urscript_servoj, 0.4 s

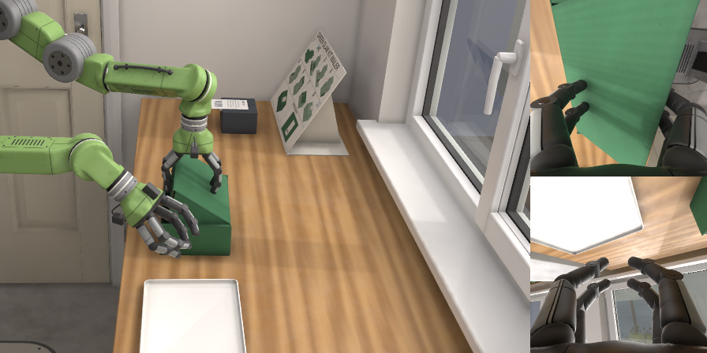R joints 5 -33 55 70 1 -49 -52, 580 -276 143, 75 -20 -63, 36 93 13, 26, tips 19 -21 147, 18 21 146, -18 21 147, -18 -20 146. L joints -20 32 18 44 40 -117 61, 589 5 120, -2 0 -100, -100 -3 2, 89, tips 18 52 146, 18 -53 146, -18 -53 145, -18 52 146. Torso joints 821. Base. Camera 598 -1522 954, 10 88 -47, 100 -7 7
servoj([0.0854, -0.5750, 0.9644, 1.2228, 0.0159, -0.8599, -0.9132]) # right
rq_move(202) # right
set_thumb([0.019, -0.021, 0.147]) # right
set_index([0.018, 0.021, 0.146]) # right
set_middle([-0.018, 0.021, 0.147]) # right
set_ring([-0.018, -0.020, 0.146]) # right
servoj([-0.3554, 0.5602, 0.3134, 0.7709, 0.6962, -2.0426, 1.0715]) # left
rq_move(75) # left
set_thumb([0.018, 0.052, 0.146]) # left
set_index([0.018, -0.053, 0.146]) # left
set_middle([-0.018, -0.053, 0.145]) # left
set_ring([-0.018, 0.052, 0.146]) # left
set_torso([0.821])
set_base([0.000, 0.000, 0.0000])

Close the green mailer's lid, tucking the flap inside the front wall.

servoj([0.0853, -0.5690, 0.9638, 1.2178, 0.0167, -0.8620, -0.9129]) # right
set_ring([-0.018, -0.022, 0.147]) # right
servoj([-0.3468, 0.6072, 0.2713, 0.7108, 0.7030, -2.0199, 1.0595]) # left
rq_move(107) # left
set_thumb([0.019, 0.046, 0.147]) # left
set_index([0.018, -0.048, 0.147]) # left
set_middle([-0.018, -0.048, 0.147]) # left
set_ring([-0.018, 0.048, 0.147]) # left
set_base([0.000, 0.000, 0.0002])
